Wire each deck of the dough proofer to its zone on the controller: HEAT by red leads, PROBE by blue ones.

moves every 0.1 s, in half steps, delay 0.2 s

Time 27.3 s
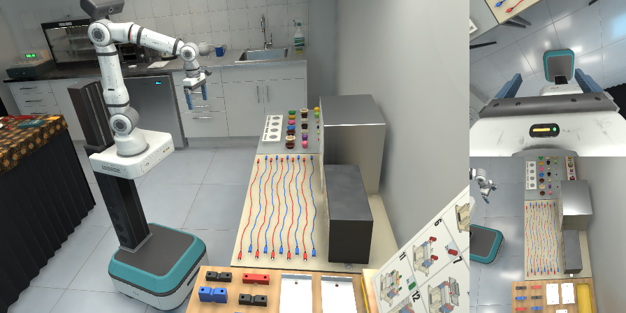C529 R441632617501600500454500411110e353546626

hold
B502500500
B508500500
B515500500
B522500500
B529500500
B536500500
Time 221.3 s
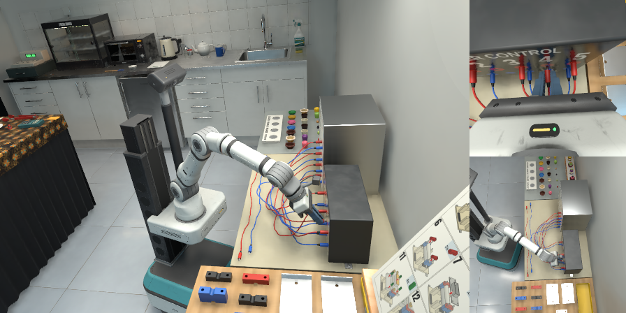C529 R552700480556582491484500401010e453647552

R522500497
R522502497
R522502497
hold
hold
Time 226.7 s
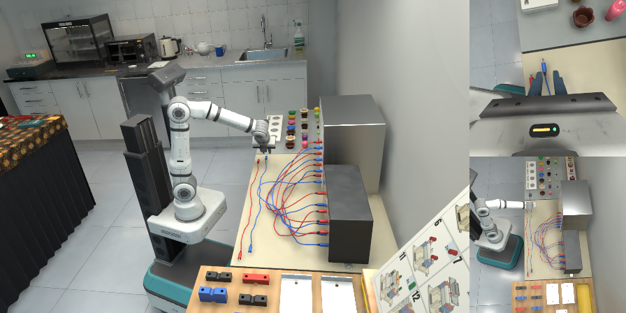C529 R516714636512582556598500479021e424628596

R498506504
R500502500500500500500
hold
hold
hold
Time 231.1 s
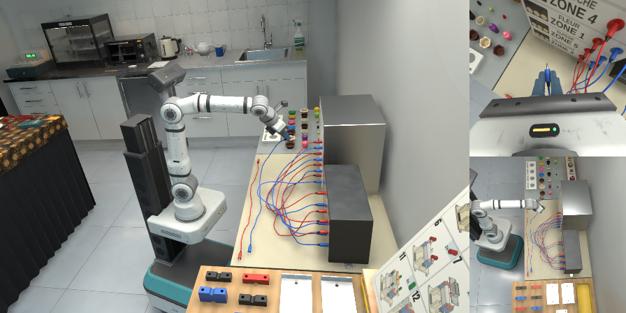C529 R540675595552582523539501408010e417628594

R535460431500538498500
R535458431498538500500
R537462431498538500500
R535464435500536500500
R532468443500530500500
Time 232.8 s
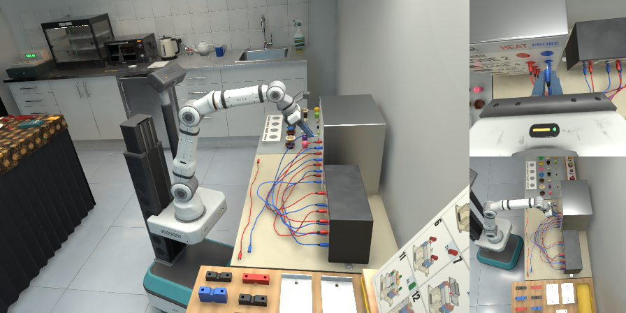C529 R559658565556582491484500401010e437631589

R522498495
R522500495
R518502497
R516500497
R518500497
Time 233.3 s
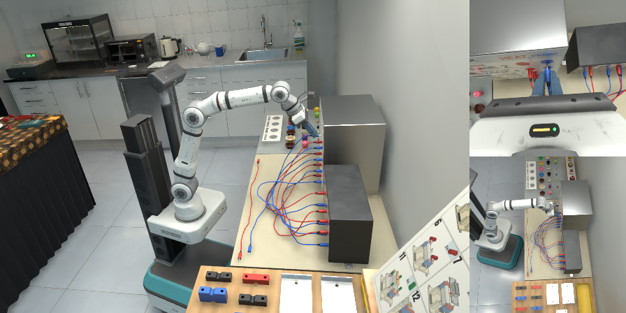C529 R564659564557582490483500401010e442633588

R522502497
R522502497
R524504497
R524504497
R518504497
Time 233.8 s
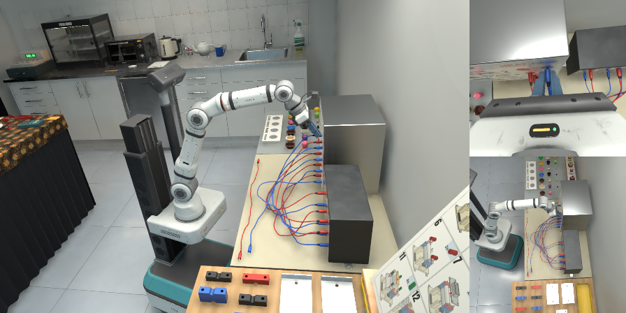C529 R566658563556583490483500401010e447634587

hold
hold
R508502498
R498500500
R496500502
hold
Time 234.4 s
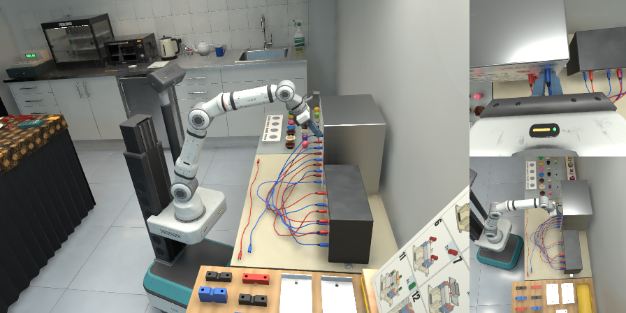C529 R567658563556582490483500401010e447635587

hold
R496500500500500500510
hold
hold
hold
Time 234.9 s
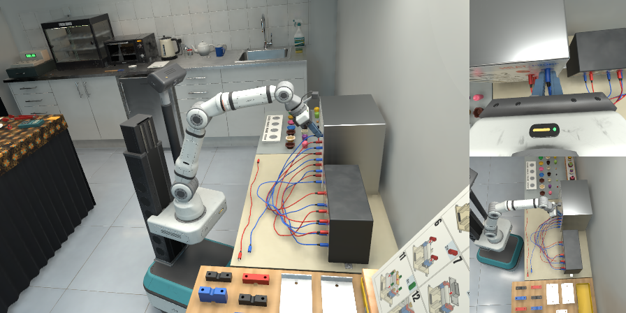C529 R567659563558581490483500401010e445634587

hold
hold
R494492502
R486484501500502500500
R470474499500504500500
R458470490500508500500
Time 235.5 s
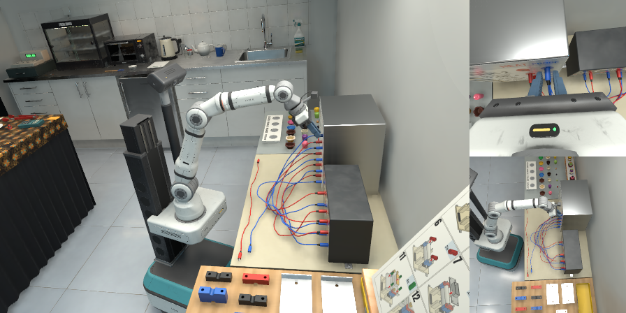C529 R566658563557581490483500401020e445634587

R445476470500516500500
R440488452500524500500
R437510435500532502500
R435532427500538502500
R435550423500540500500
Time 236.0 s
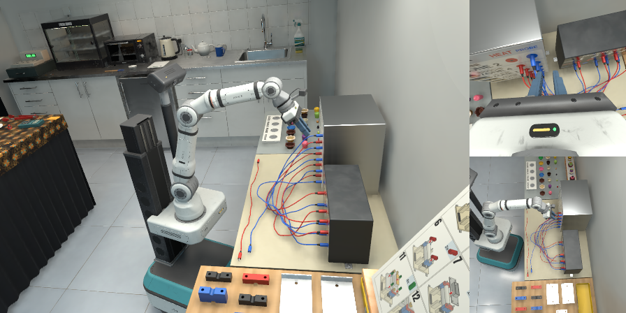C529 R553653556556581482469500405020e435631588

R435560423500540500500
R435564425500540502500
R437566425500540502500
R435564425498540500500
R435564425498540500500
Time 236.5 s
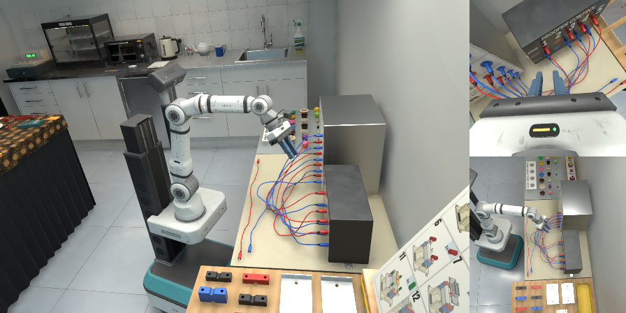C529 R536667536545582464437501422020e424628590

R435564427500538502500
R437566425500538502500
R437566425500540502500
R435564427500540500500
R435564427500540500500
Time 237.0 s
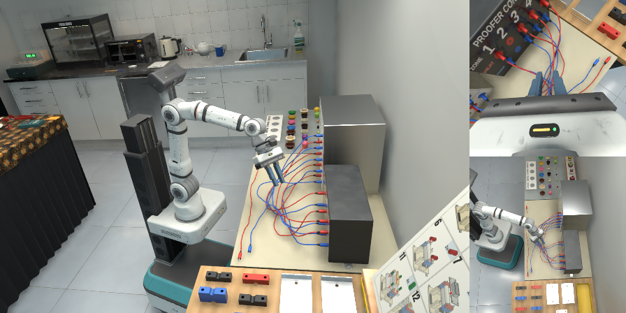C529 R519685516530582450414500449020e420628589

R435564427500540502500
R437564427500540502500
R437564427500540500500
R435564429498540500500
R437564431498538502500
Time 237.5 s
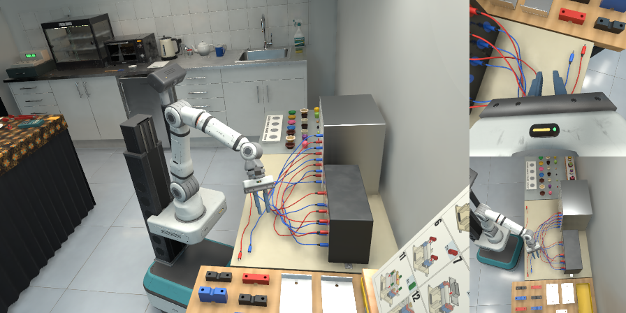C529 R502702496510582444401500483020e424629584

R446556440500532502500
R458546452500526500500
R473530471500516500500
R486516487500508500500
R496506496
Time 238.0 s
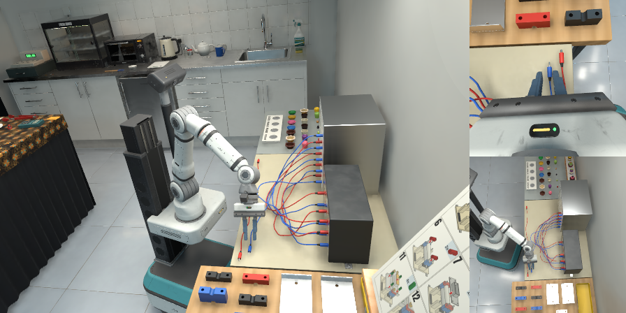C529 R488717481493582443401500513020e431631575

hold
hold
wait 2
R500504498
R500510496
R502518494
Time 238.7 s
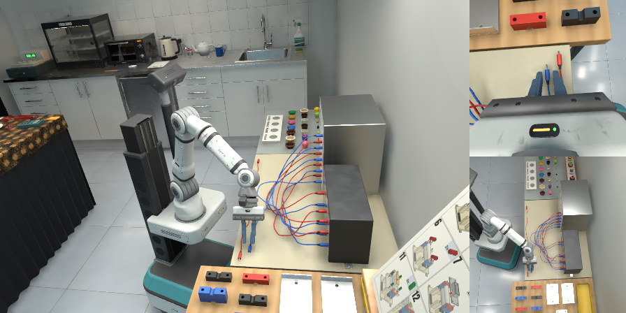C529 R487718480492582443401500515020e432632573

R502520494
R500522496
R500520498
R500514500
R500508500
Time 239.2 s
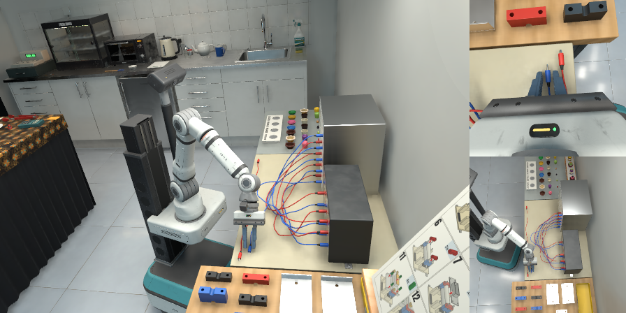C529 R487723478492582444401500515020e434633571

R500504500
hold
hold
R500504500500500500479
hold
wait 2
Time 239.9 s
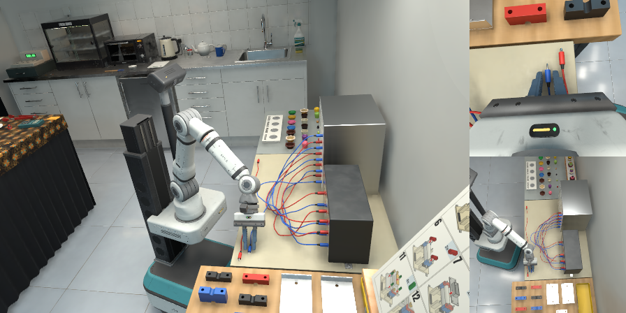C529 R487725478492582443401501514018e434633570

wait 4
R498496500
R500488500
R508472502500496500500
R516460507500490500500
R527456515500480500500
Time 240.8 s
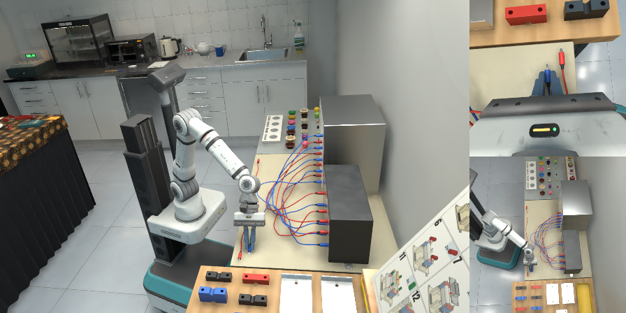C529 R487724478492582443401500515010e434633571

R539458520500472500500
R549458524500466500500
R553460526500464500500
R555460528500462500500
R555462528500462500500
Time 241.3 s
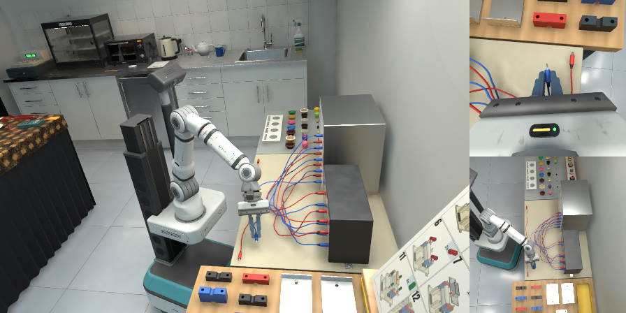C529 R496713482503582443400500495010e431631575

R555462528500462500500
R555460528502462498500
R553460528502462498500
R553462528500462500500
R555462530500462500500
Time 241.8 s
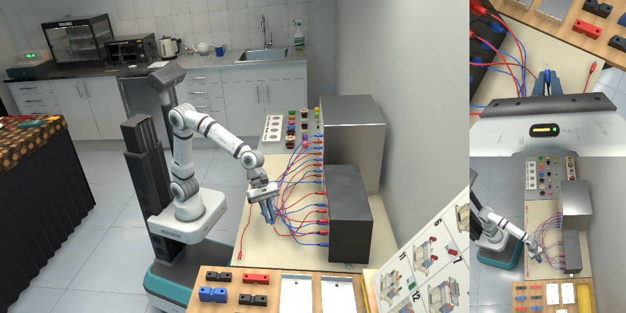C529 R510702490522582447408500461010e429630579

R555462530500462500500
R555460528500462498500
R553462528500462498500
R553472528500462500500
R551486528500462500500
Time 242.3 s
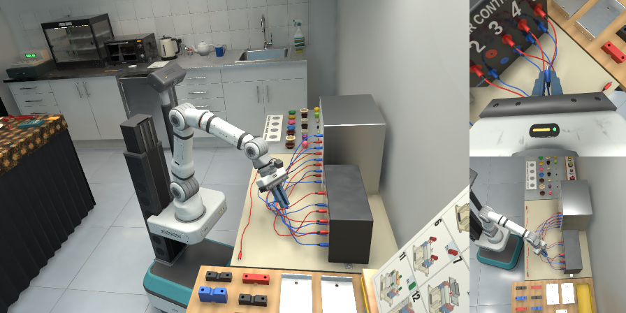C529 R525692498539582458427500432010e430630579

R547514526502462500500
R541542524502462500500
R539568522500462498500
R535584521500462498500
R533584519500466500500
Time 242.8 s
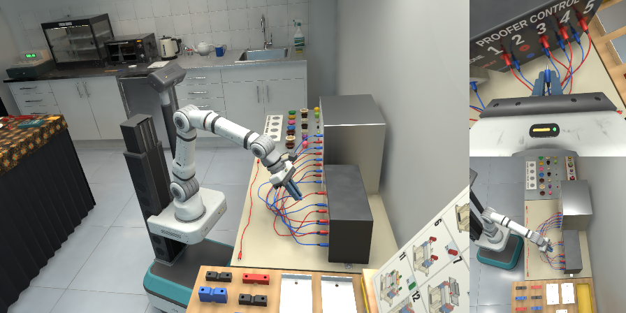C529 R538692505551582474454500411010e435632576

R533574515500470500500
R532552511500478500500
R526532505500486500500
R520514501
R512506498
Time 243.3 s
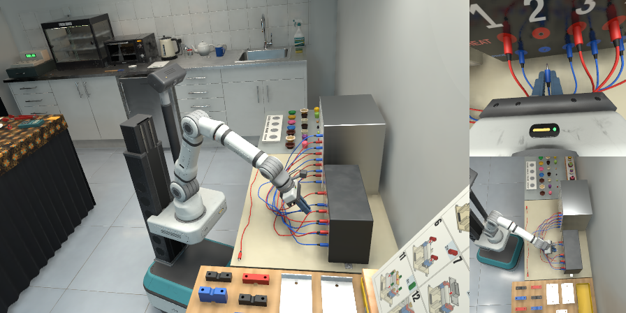C529 R547712509556582489481500402010e443636569

hold
hold
hold
R506498498
R514498497
R520500495500498500500
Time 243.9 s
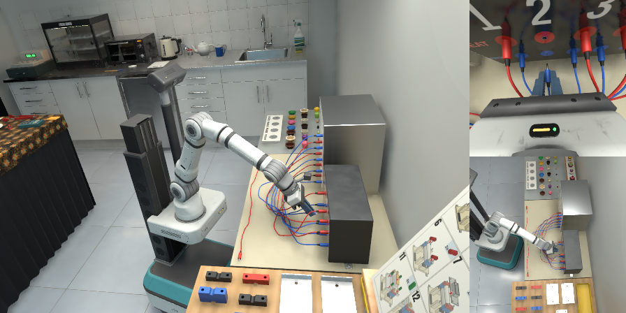C529 R550714509556582491484500401010e446638568

R522500495
R520498495
R518500497
R518500497
R518500499
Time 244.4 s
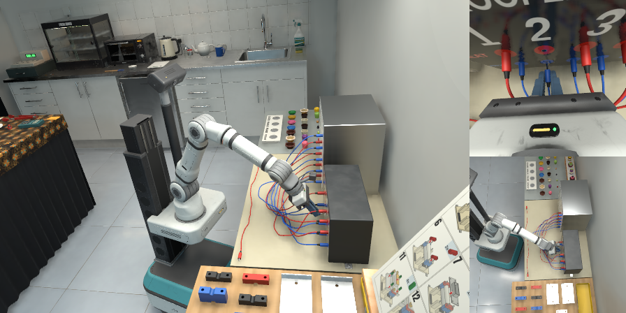C529 R555714508556582491485500401010e450640566

R520500497500500498500
R522502497
R522502497
R522502497
hold
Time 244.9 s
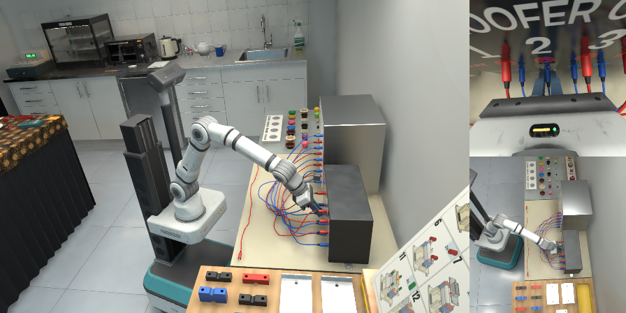C529 R558714507556583492485500401010e453642564

hold
R508502500
R498500502
hold
R496498502
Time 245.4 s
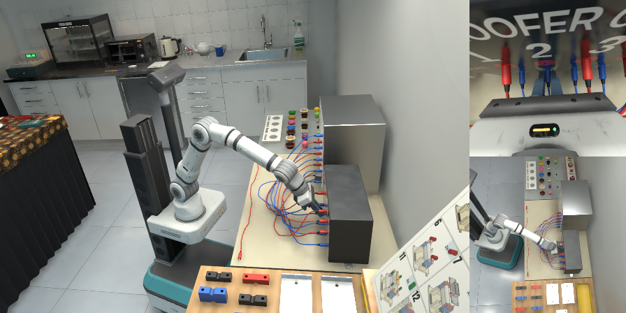C529 R559714507556583492485500401010e453642564

hold
hold
R496498502500500500510
hold
hold
R498498500
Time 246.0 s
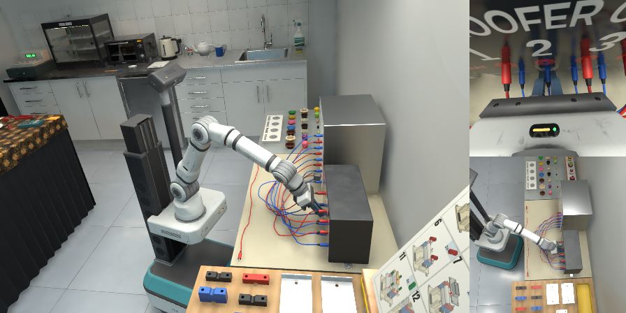C529 R558714507557582491484500401012e452641565

hold
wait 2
R494494500
R486486501
R476472503500498500500
R468458503500494500500
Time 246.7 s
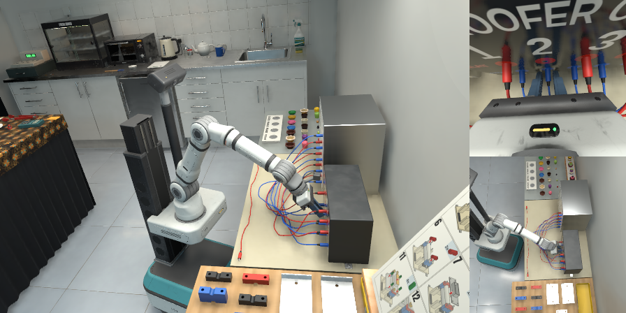C529 R558714507557582491484500401020e451641565

R462440496500488500500
R458426492500480500500
R459414484500474500500
R459414480500468500500
R457430476500466500500
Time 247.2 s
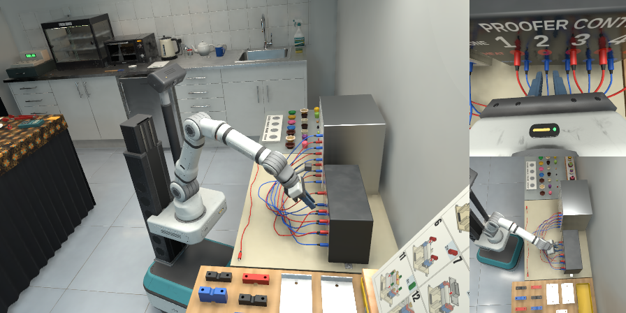C529 R549701507558582496493500400020e444637567

R451456474502464500500
R445486470502464500500
R439512466500464500500
R435528465500464500500
R433532465500462500500
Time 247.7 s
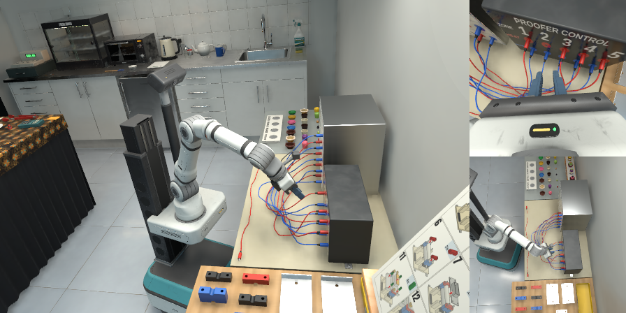C529 R536686501556582514524500403020e441638561

R435536463500462500500
R435538463500462500500
R433536465500462500500
R433536465500464500500
R433536463500464500500
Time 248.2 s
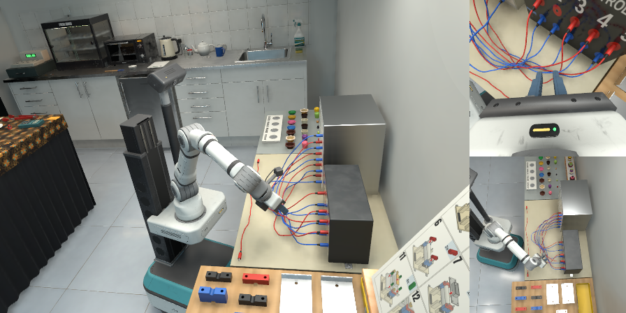C529 R519695491548582532555500417020e440642550

R433536463500462500500
R433536463500462500500
R433536463500464500500
R433536463500464502500
R433536465500462502500
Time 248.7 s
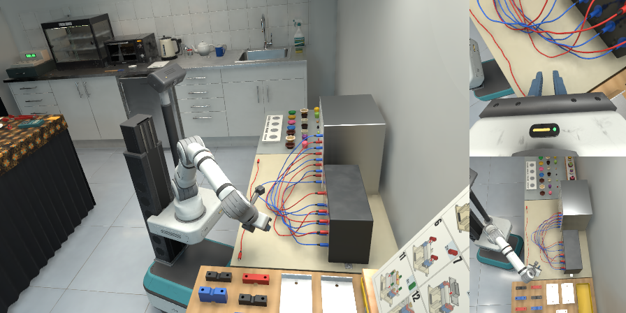C529 R501704482535582546580499440020e439650537

R435536465500462500500
R435536465500466500500
R447532470500470500500
R459526476500476500500
R475518485500486500500
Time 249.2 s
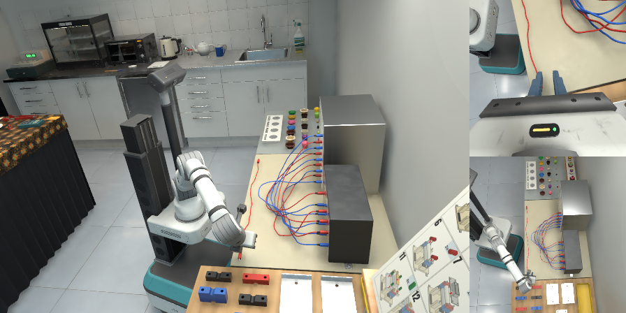C529 R483714472517582555595500470020e439660526

R488510494500494500500
R496504498
hold
hold
hold
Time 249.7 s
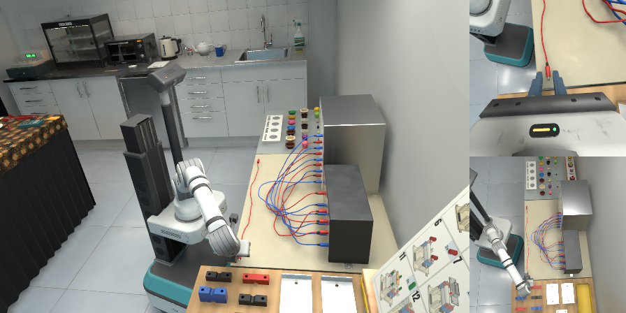C529 R477718468511582557598500482020e438664522

hold
R502504506500498500500
R502508510
R503514514500496500500
R501520514
R502522510
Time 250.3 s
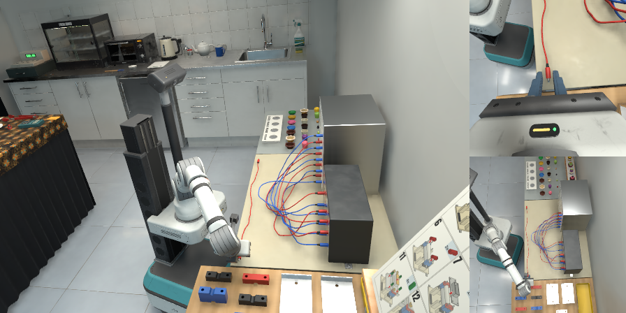C529 R477720470510582557599500483020e438663523

R500520504
R502516502
R502512500
hold
hold
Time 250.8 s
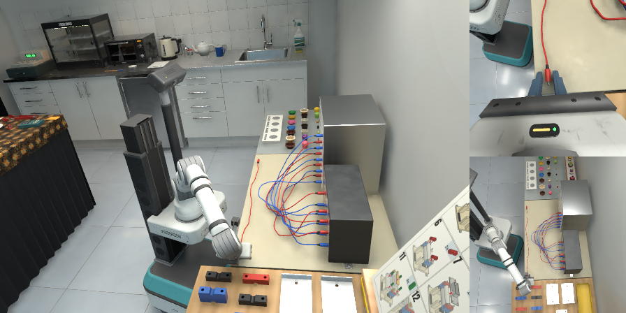C529 R478725471509582557599500484020e439662524

R498502500500500500479
hold
hold
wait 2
R502502500
hold
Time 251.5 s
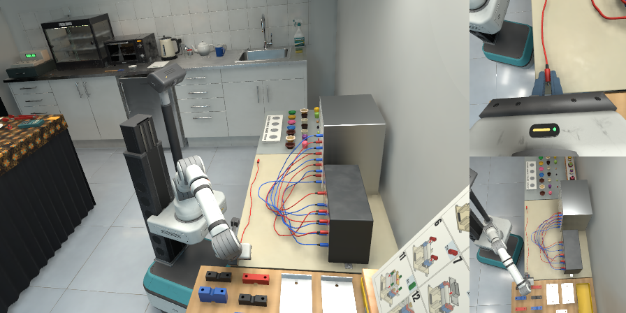C529 R478725471509582557599500484010e439662523

hold
R502494500
R502484500
R506462504500504500500
R512442506500510500500
R521422513500520500500
R529412517500528500500
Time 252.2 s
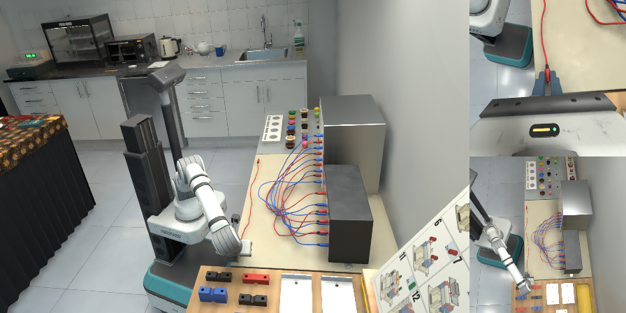C529 R479720472511582557598500482010e439662524

R539412524500534500500
R547424528500536500500
R555442532500538500500
R559460534500538500500
R563472535500538500500
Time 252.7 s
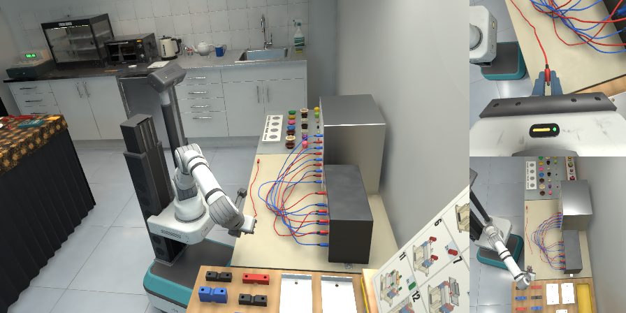C529 R489699478526582551590500455010e437654532

R565478535500538500500
R565480537500538500500
R565480537500538500500
R563480537500538500500
R565482537500538500500
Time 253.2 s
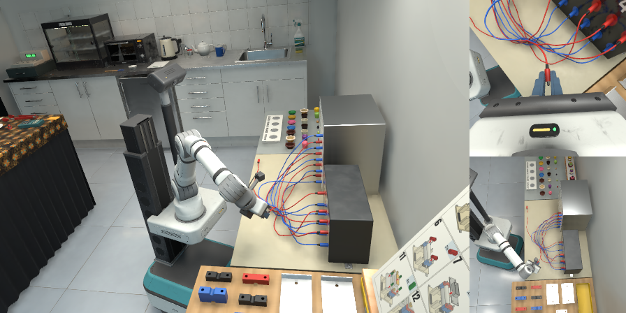C529 R506692487542582539569500427010e437645544

R563482537500538500500
R563480537500538500500
R563480537498538500500
R565482537498538500500
R563486537500540500500
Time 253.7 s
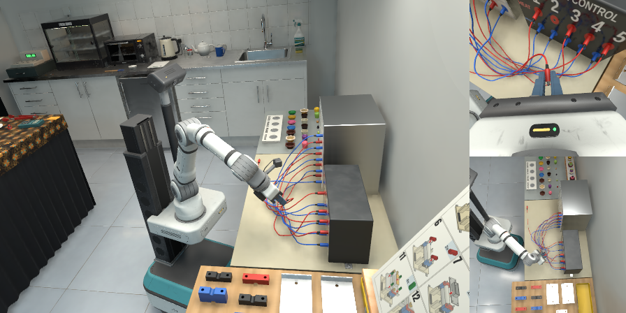C529 R523687497553582523539500408010e437638557

R561492534500540500500
R557512532500538500500
R553534530500536500500
R547556524500534500500
R541562520500530500500
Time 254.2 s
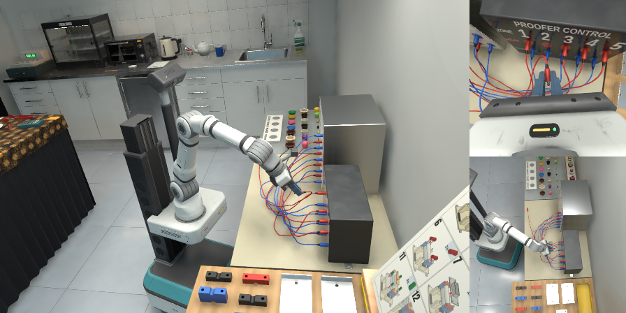C529 R539687506557582503505500400010e438635568

R536552511500522500500
R530536505500512500500
R520518501500506498500
R512506498
hold
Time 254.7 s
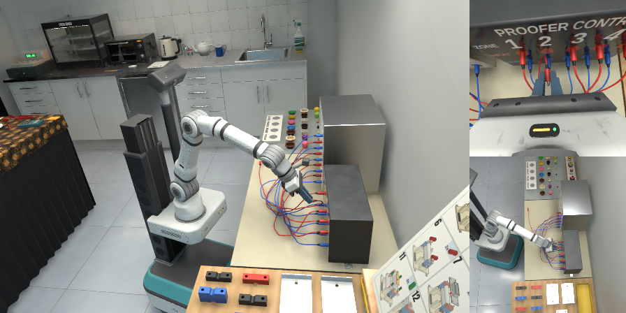C529 R549699509556582491484500401010e442636570

hold
hold
R494496500
R486492501
R474482503500498500500
R466472503500494500500
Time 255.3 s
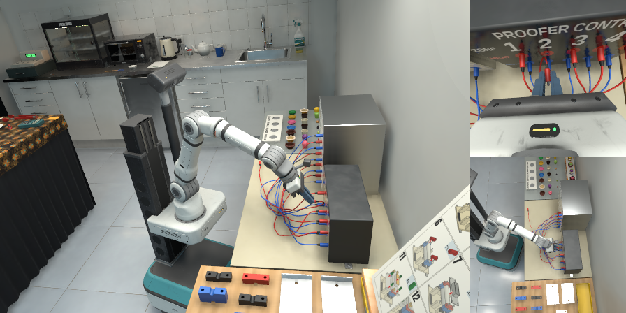C529 R549700509557582491484500401010e443636570

R462458500500488500500
R460448494500480500500
R459448486500470500500
R459458480500462500500
R455482476500460500500
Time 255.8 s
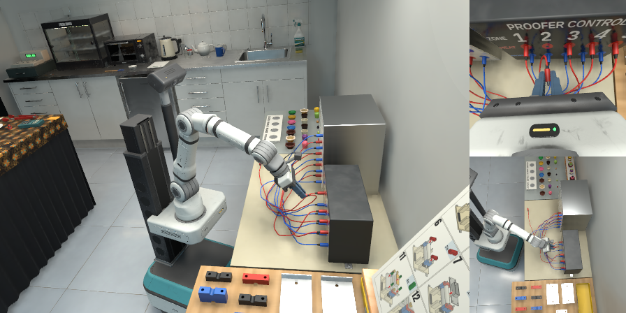C529 R541691509558582496492500400010e437633572

R451506474500460500500
R451526474500460500500
R451534474500462500500
R449536474502462500500
R449536474500460500500
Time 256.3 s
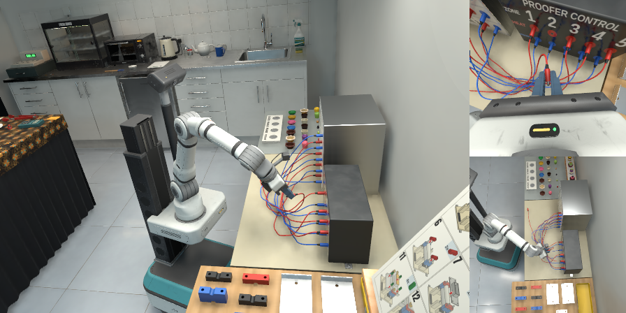C529 R528688503555582516528500404010e436635565

R449538474500460500500
R449536474500460500500
R449536472500460500500
R449536472500460500500
R447538474500460502500
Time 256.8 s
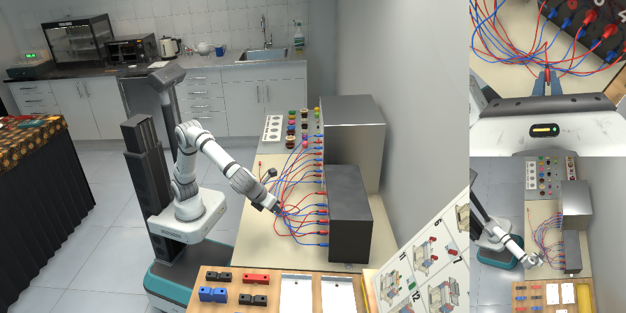C529 R515698496546582535560500420010e437640553

R447536474500462500500
R449536474500462500500
R447536472500460500500
R449536472500460500500
R449536472500462500500
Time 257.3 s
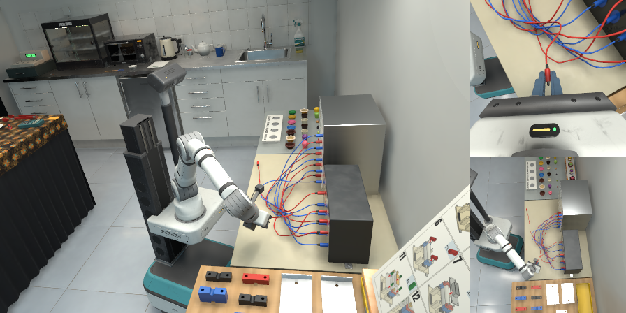C529 R501708489531582549585500447010e439647541

R451536476500464500500
R457536478500468500500
R471532485500478500500
R482530489498486502500
R492526496
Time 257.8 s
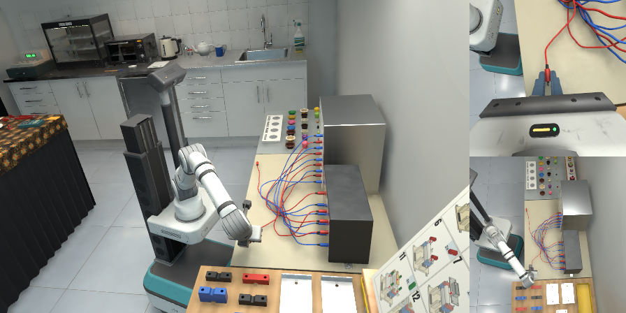C529 R488717482513582556598500478010e441655532

R498522500500498500500
R500516502
R500510500
R500504500
hold
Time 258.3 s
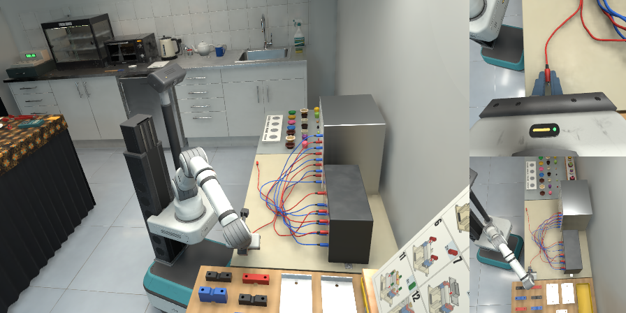C529 R486724481509582557599500484010e441657530

R500500500
hold
R500500500500500500511
hold
hold
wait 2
